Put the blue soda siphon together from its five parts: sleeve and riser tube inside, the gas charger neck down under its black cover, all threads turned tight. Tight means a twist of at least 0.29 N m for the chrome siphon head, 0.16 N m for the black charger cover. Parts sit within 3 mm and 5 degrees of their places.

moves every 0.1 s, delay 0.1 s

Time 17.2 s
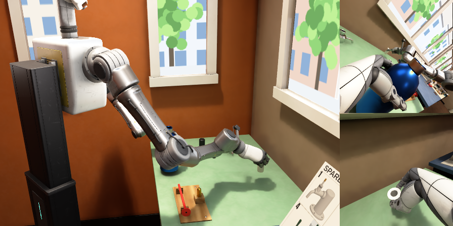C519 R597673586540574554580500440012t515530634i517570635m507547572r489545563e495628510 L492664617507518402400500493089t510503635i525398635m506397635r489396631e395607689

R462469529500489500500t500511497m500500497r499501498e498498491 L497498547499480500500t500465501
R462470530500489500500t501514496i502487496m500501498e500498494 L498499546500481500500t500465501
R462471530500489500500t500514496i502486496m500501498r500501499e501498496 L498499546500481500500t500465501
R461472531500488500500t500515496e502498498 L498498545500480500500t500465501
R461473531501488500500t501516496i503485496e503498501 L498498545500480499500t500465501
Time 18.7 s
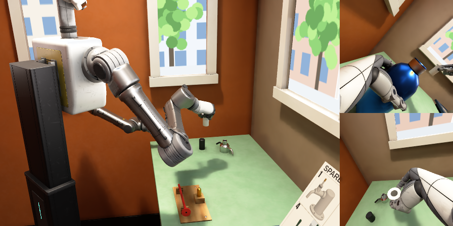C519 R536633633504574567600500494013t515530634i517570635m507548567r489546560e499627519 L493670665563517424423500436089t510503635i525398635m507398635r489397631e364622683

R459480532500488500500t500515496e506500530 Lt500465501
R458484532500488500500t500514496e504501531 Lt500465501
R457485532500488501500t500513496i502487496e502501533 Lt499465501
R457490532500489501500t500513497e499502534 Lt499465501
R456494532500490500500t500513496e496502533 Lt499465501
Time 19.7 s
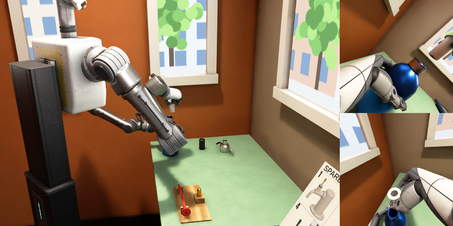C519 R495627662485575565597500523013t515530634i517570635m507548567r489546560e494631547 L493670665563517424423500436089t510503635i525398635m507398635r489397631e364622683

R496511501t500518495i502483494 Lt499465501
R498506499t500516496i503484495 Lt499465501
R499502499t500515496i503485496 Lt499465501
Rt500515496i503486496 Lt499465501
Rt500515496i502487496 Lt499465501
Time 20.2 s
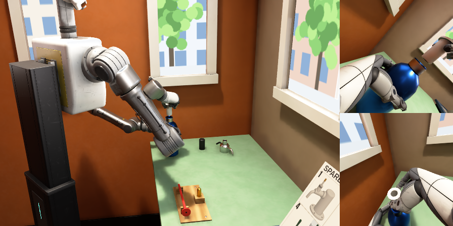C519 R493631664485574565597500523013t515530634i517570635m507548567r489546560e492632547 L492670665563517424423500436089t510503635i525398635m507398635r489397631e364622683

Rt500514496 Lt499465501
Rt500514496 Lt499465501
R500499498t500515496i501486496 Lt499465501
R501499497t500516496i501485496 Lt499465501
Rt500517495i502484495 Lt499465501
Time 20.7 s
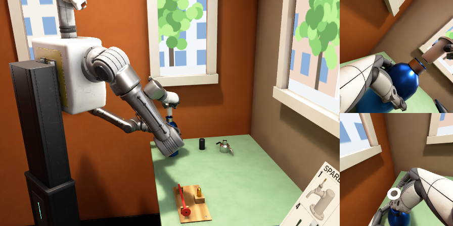C519 R494631663485574565597500523013t515530634i516570635m507548567r489546560e493632546 L492670665563517424423500436089t510503635i525398635m507398635r489397631e364622683

Rt500516495i502485495 Lt499465501i498523500r501505500
R499499499t500515496i503486495 Lt499465501
Rt500514497i502487496 Lt499465501
Rt500516496i502486496 L500500499t499465501
Rt501521494i503481494 L500501499t499465501r500506500
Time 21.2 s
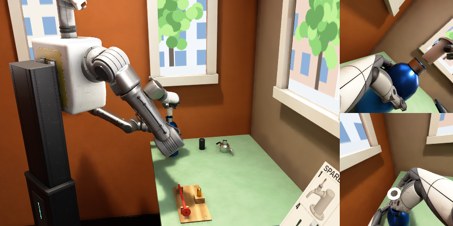C519 R494631663485574565597500523013t515530634i517570635m507548567r489546560e493632546 L492670665563517424423500436089t510503635i525399635m507398635r489397631e364622683

Rt501521494 Lt499465502
Rt501520494 L499502499t499465501
Rt500519494 Lt499465501
Rt500518495i501482495 Lt499465501
Rt500518495 Lt499465501
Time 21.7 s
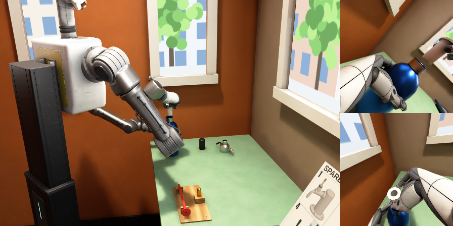C519 R494631663485574565597500523013t515530634i518570635m507548567r489546560e493632546 L493670666563517424423500436089t510503635i525398635m507397635r489397631e365622683

Rt500518495i502482494 Lt499466501
Rt500515496i503484495 Lt499466501
R499500500t499511498i502489497 Lt499466501m499513500r500507501
R499501501t499509498i501491498 Lt499466501
R499502503499500500500t499509498 Lt499466501
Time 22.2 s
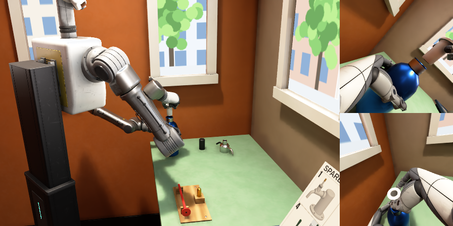C519 R493631663485574565597500523013t515529634i517570635m507548567r489546560e493632546 L493670666563517424423500436089t510503635i525398635m507397635r489397631e365622683

R498502503t499509498i500493498 Lt499466501r500506501
R498502502t499507498i500494498m500500501 Lt499466501
R499503500t499506499m500500502r500500501 Lt499466501
R500505499t499506499i501495499m500500503r500499502 Lt499466501r500505500
R500505499t499509498i501491498 Lt499466501
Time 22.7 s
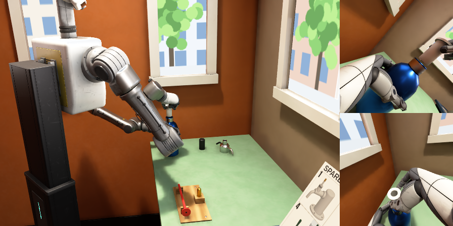C519 R493633665485575564597500523014t515529634i516571635m507548569r489546561e492632547 L493670666563517424423500436089t510503635i525398635m506397635r489397631e365622683

R500505499t500513497i502487497m500500501 Lt499466501
R499505499t499512497i502487497m500500499r500501499 Lt499466501r500506501
R499505499t499512497i502488497 Lt499466501
R499505499t499510497i501490497m500501498 Lt499466501
R500505499t499509498i501492498 Lt499466501r500505500
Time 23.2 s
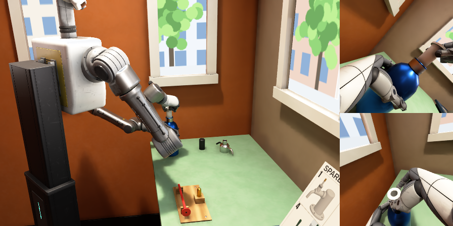C519 R493636665485575564597500523013t515529634i516570635m507548569r489546561e491633546 L493670666563517424423500436089t510503635i525398635m506397635r489396631e365622683

R500505499t499508498i501493498 Lt499466501
R500505499t499509498i502492498m500499501e503499499 Lt499466501
R500504499t499509498 Lt499466501r500506501
R500504499t499511498i501490498 Lt499466501
R499505499t499512497i501489497m500501499 Lt499466501
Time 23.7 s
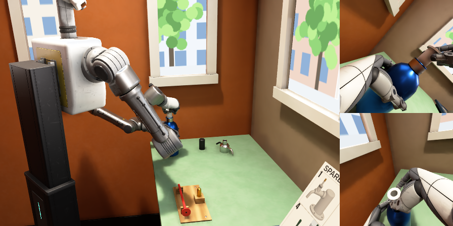C519 R493639665485575564597500523013t515529634i517570635m507548569r489546561e491633545 L493670666563517424423500436089t510503635i525398635m506397635r489396631e365622683

R499505499t499512497r500500499 Lt499466501r500505500
R499505500t499510498i502490498 Lt499466501
R500505499t498508498i501492498 Lt499466501
R500505499t499507498i501493498m500499501r500500501 Lt499466501r500506501
R500505499t498506499i500494499m500499502r500499502 Lt499466501
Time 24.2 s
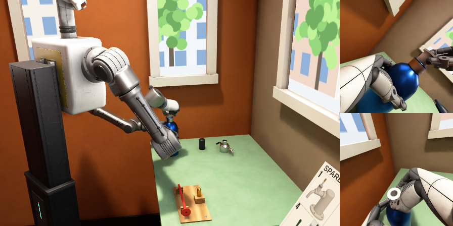C519 R493642665485575564597500523014t515529634i517570635m507549568r489546560e490634544 L493670666563517424423500436089t510503635i525398635m506397635r489396631e365622683

R499505499t498505499i500495499m500499503r500499503 Lt499466501
R499503499t499508498i501492498 Lt499466501r500505500
R499501499t498507498i501493498 Lt499466501
Rt498505499i501495499m500500501 Lt499466501
Rt498506499i501494499m500500502r500499501 Lt499466501r500506501
Rt498509498i501491498m500500501 Lt499466501i499524500
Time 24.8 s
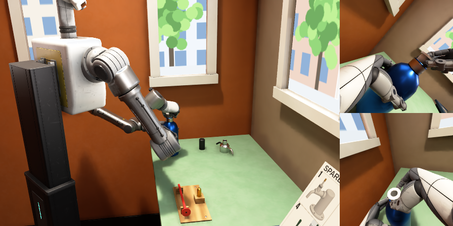C519 R493644665485575565597500523014t515529634i517571636m507548571r489545563e489634543 L493670666563517424423500436089t510503635i525398635m506397635r489396631e365622683

Rt499505499i500495499r499500500 Lt499466501
Rt500500499i500500499m500500499r500501499 Lt499466501
Rt500499500i500501500 Lt499466501r499505500
Rt500499500i500501500 Lt499466501
Rt500499500i500501500 Lt499466501
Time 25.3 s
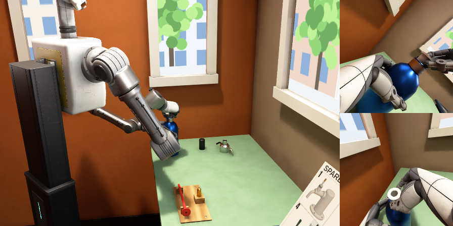C519 R493644665485575565597500523016t515528634i516572636m507548571r489546563e489634543 L493670666563517424423500436089t510503635i525398635m507397635r489396631e365622683

Rt500499500i500501500 Lt499466501r500506501
Rt499495500i500505500r500500501 Lt499466501i498524500
Rt499492500i500508500m500500502r500499504 Lt499466501
Rt499492500i500509500m499500506r500499505 Lt499466501r500505500
Rm499500507r500499505 Lt499466501
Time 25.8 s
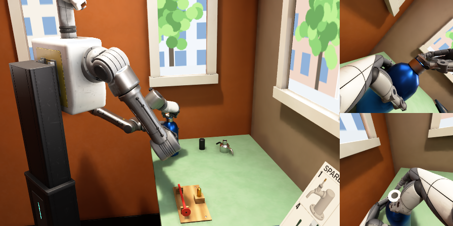C519 R493644665485575565597500523027t514520634i516580636m507547573r489545566e489634543 L493670666563517424423500436089t510503635i525398635m507397635r489396631e365622683

Rt500498500m500500506r500499504 Lt499466501
Rm500500504r500499503 Lt499467501r500506501
R500496497 Lt499467501
R501491492r500500501 Lt499466501m500513499
R504483485e509495491 Lt499466501r500505500
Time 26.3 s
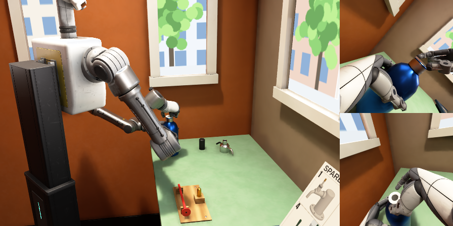C519 R493643663485575565597500523030t513518634i516583636m507547580r489544571e489634542 L493670666563517424423500436089t510503635i525398635m507398635r489397632e365622683

R508476479e514492487 Lt499466501
R519477474499500499500e518490482 Lt499466501
R533485471498501498500e521487475 Lt500466501r499506501
R535495463496502497500e519487467 Lt500466501
R525503453495502495500e510490459 Lt500466502
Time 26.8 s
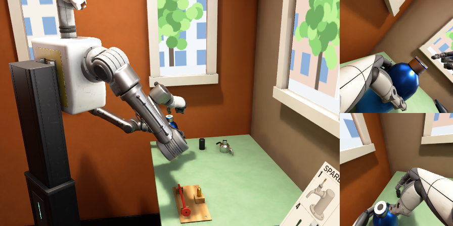C519 R504634652487576563598498522030t513518634i516583636m507547580r489544571e496630535 L493670666563517424423500436089t510503635i525398635m507398635r489397631e365622683

R512508445494503494500e501493453 Lt500466502r500505500
R504509443494503494500e495494452 L498502498t500466502
R500510444493504494500e492493452 Lt500466502
R498511444493504494500e490491452 Lt500466502
R496512443493503494500e487489451 Lt500467502r500506501
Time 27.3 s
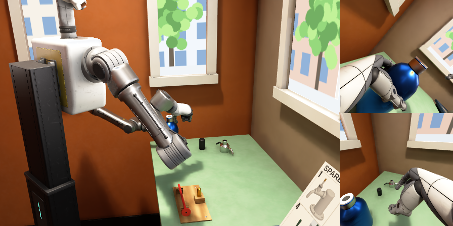C519 R510639621500584554598489517030t513518634i516583636m507547580r489544571e496625505 L493670666563517424423500436090t510503635i525398635m507397635r489396631e365621683

R495513443493503494500e485487450 Lt500467502
R494512443493503494500e483483450 Lt500467502
R493512443493504494500e482480451 Lt500467502r500505500
R493512443493504494500e481477452 Lt500467502
R493512444493503494500e480474453 Lt500467502
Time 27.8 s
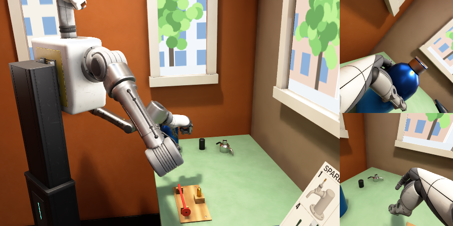C519 R509645594511589545597482513030t513518634i516583636m507547580r489544571e490618484 L493670666563517424423500436090t510503635i525398635m507397635r489396631e365621683

R493512444493503494500e480471455 Lt500467502r500506501
R492512444494503494500e480468458 Lt500467502
R492512444494504494500e480466461 Lt500467502
R491513444493504494500e481465466 Lt500467502r500505500
R491514444493504494500 Lt500467502
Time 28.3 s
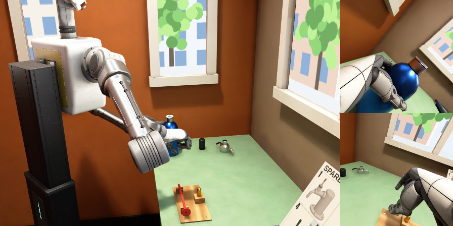C519 R506652561524591533595471510030t513518634i516583636m507547580r489544571e477598456 L493670665563517424423500436090t510503635i525398635m507397635r489396631e365622684

R491515445493503494500 Lt500467502
R491515445493503494500e485467478 Lt500467502r500506501
R491516446493503494500e488470482 Lt500467502m499513500
R490518446493504494500e488476486 Lt500467502
R489519447493504494500 Lt500467502r499505500
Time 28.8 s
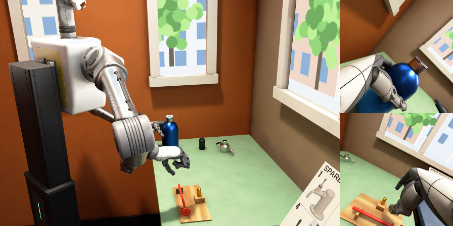C519 R503661532535591520592462509030t513518634i516583636m507547580r489544571e470581445 L493670665563517424423500436090t510503635i525398635m507397636r489396632e365621684

R487522450495503495500 Lt500467502
R486526453496502497500 Lt500467502
R486528463 Lt501467502r500506501
R487529479498501499500e490512501 Lt501467502
R490522493 Lt500467502
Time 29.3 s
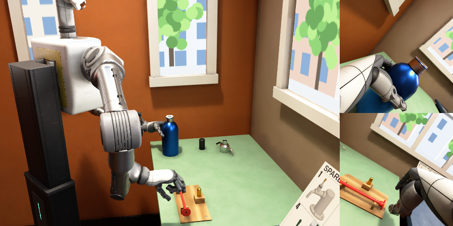C519 R497674511541590514590458508030t513518634i516583636m507547580r489544571e462579442 L493670665563517424423500436090t510503635i525398635m507397636r489396631e366621684

R495510499 Lt500467502r500505500
R497502500500500501500 Lt501467502
Lt501467502
Lt501467502
R504503503t501503500i500497500 Lt501467502r500506501
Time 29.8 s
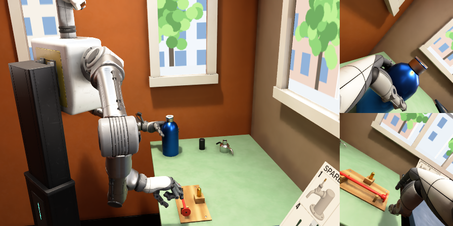C519 R496677510541590514590458508030t513518634i516583636m507547580r489544571e461581443 L493670665563517424423500436090t510503635i525398635m507397636r489396631e366622684

R513512509500501500500t501509499i501491499m500500499 Lt501467502
R520520512t500501500i500498500m500500501 Lt501467502
R520525512499501500500t500504499i500496499m500500501 Lt501467502r500505500
R517524510t500498500i499503500m500500501 Lt501467502
R511519507 Lt501467502
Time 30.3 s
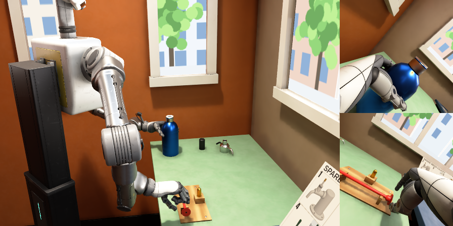C519 R505688515541590512590458507022t514524634i517578635m507547580r489544571e462592447 L493670665563517424423500436090t510503635i525398635m507397636r489396631e365622683

R507514503 Lt501467502
R504511502 Lt501467502r500506501
R503507502 Lt501467502
Lt501467502
Lt501467502r500505500
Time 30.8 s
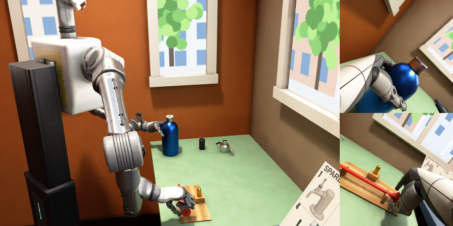C519 R508693517541590512590458507025t514522634i516580635m507547580r489544571e463596450 L493670665563517424423500436090t510503635i525398635m507397636r489397632e365622683

Lt501467502
Lt501467502
Lt501467502
Lt501467502r500506501
R498500501 Lt501467502
Lt501467502
Lt501467502r500505500
Lt501467502
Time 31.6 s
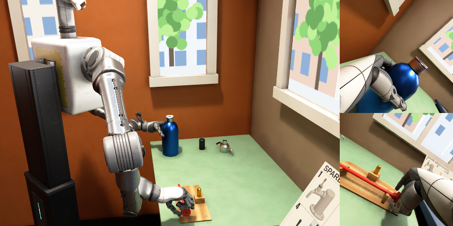C519 R507693517541590512590458507025t514522634i516580635m507547580r489544571e462596450 L493670665563517424423500436090t510503635i525398635m507397636r489396631e365622684

Lt501467502
Rt500501500i500499500 Lt501467502
R499498501t501504500i500496500 Lt501467502r500506501
R500498502t501508500i500492500e505499501 Lt501467502
Rt502510500i500490500 Lt501467502
Rt501509500i500489500 Lt501468502r499505500
Rt502509500i501489500 Lt501467502
Rt500501500i500497500 Lt501468502
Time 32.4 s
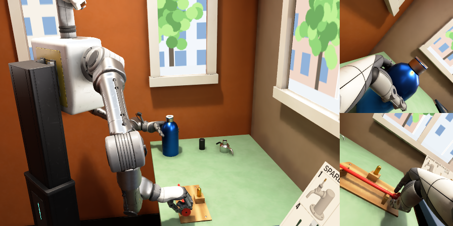C519 R508693517541590512591458507008t516533634i517567635m507547580r489544571e464596450 L493670665563517424423500436090t510503635i525398635m507397636r489396631e366621683

Rt500503498i501497498m500500499r500500499 Lt501468502r500506501
Rt501511496i502490495m500500496r500500497 Lt501468502
Rt502519493i503482492 Lt501468502
Rt501518494i502484494r500500497 Lt501468502r500505500
Rt501519494i502483494m500500497r500500497 Lt501468502
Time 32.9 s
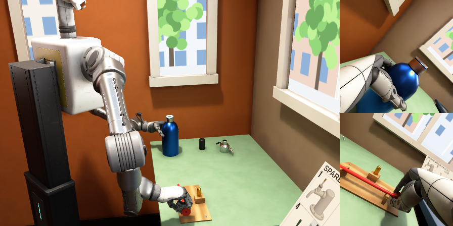C519 R508693517541590512590458507005t516535633i517564634m507547577r489544568e464596450 L493670665563517424423500436090t510504635i525398635m507397636r489397632e366621683

Rt501519494m500500497r500500497 Lt501468502
Rt501519494m500500497r500500497 Lt501468502
Rt501519494i503483494m500500497r500501497 Lt501468502r500506501
R499497500t501519494m500500497r500501497 Lt501468502i498525500
R500492500t501518494m500500497r500501497 Lt501468502
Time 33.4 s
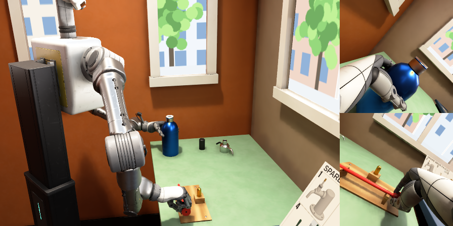C519 R508693517541590512590458507005t516535633i517564634m507548573r489544564e464596450 L493670665563517424423500436090t510503635i525398635m507397636r489397631e366621683

R503485499t501518493m500500497r500501498 Lt501468502r500505500
R506478498t501518494m500500497 Lt501468502
R510471497t501518494m500501497r500501499 Lt501468502
R514462496499499499500t501518494 Lt501468502
R518454496498496496500t501518494e522461491 Lt501468502r500506501
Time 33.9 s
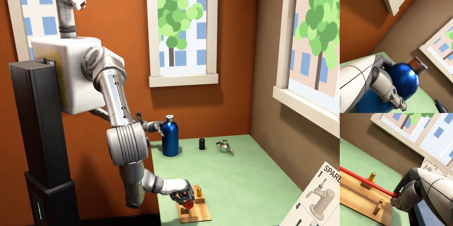C519 R512680516541590512590458508005t516535633i517565635m507548568r489546561e468586446 L493670665563517424423500436090t510504635i525398635m507397636r489397631e366621683

R520450498496493492500t501518494e526459494 Lt501468502
R519451504495491489500t501518494e523464497 Lt501468502
R515453516493489487500t501518494e520475501 Lt501468502r500505500
R510457526492488486500t501518494 Lt501468502
R506460535492487486500t501518494 Lt501468502
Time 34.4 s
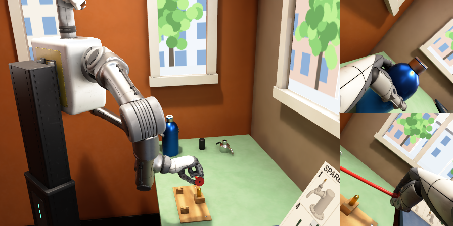C519 R521658520553584511581446525005t516535633i517565635m507549568r489546560e477571445 L493670665563517424423500436090t510504635i525398635m507398636r489397631e365621684

R504463539493487486500t501518494 Lt501468502
R502466541493487486500t501518494 Lt501468502r500506501
R501469543493488486500t501518494 Lt501468502
R500471544493488486500t501518494e514515511 Lt501468502
R499472545493487487500t501518494 Lt501468502r500505500
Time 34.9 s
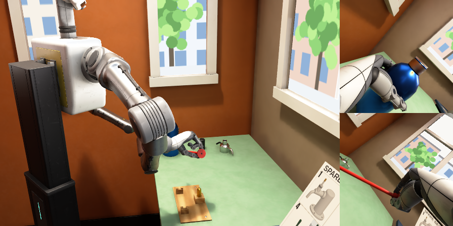C519 R523638543571569515555433550005t516535633i517565635m507549568r489546560e485575450 L493670665563517424423500436090t510504635i525398635m507398636r489397632e365621683

R498473546493487487500t501518494 Lt501468502
R498474546492487487500t502518494 Lt501468502
R497475547492487487500t502518494 Lt501468502
R497476547493487487500t502518494 Lt501468502r500506501
R496477547493487487500t502518494e521517521 Lt501468502
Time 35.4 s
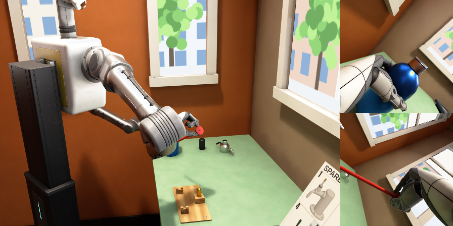C519 R523625567581554523526432569005t516535633i517565635m507549568r489546560e491585458 L493670665563517424423500436090t510504635i525398635m507398636r489397631e365621683

R496477547493486487500t502518494 Lt501468502
R496477548492486487500t502518494 Lt501468502r500505500
R496478548492487487500t502518494 Lt502468502
R496478548493487487500t502518494 Lt502468502
R495478548493486487500t502518494e527508532 Lt502468502
